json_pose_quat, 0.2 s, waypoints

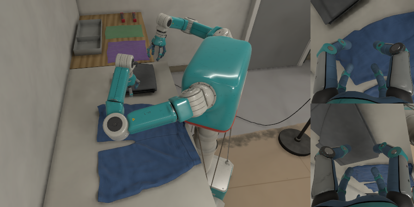R 414 -158 181, 15 24 -96, -72 69 6, 60, tips 0 -37 123, 36 0 123, 0 36 123, -37 0 123. L 412 179 178, 14 -25 -96, -72 -68 8, 59, tips 0 36 123, 36 0 123, 0 -36 123, -36 0 123. Base. Camera -86 954 946, 30 -66 -69, -91 -41 0
{"right": {"position": [0.414, -0.158, 0.181], "rotation": [0.116, -0.383, 0.913, 0.084], "gripper": 0.060, "thumb": [0.000, -0.037, 0.123], "index": [0.036, 0.000, 0.123], "middle": [0.000, 0.036, 0.123], "ring": [-0.037, 0.000, 0.123]}, "left": {"position": [0.412, 0.179, 0.178], "rotation": [0.092, 0.911, -0.387, 0.113], "gripper": 0.059, "thumb": [0.000, 0.036, 0.123], "index": [0.036, 0.000, 0.123], "middle": [0.000, -0.036, 0.123], "ring": [-0.036, 0.000, 0.123]}, "base": [0.000, 0.000, 0.000]}

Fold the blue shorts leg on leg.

{"right": {"position": [0.413, -0.157, 0.182], "rotation": [0.117, -0.383, 0.912, 0.083], "index": [0.037, 0.000, 0.123], "middle": [0.000, 0.037, 0.123]}, "left": {"position": [0.410, 0.180, 0.179], "rotation": [0.092, 0.911, -0.386, 0.115], "middle": [0.000, -0.037, 0.123]}, "base": [0.000, -0.002, 0.031]}
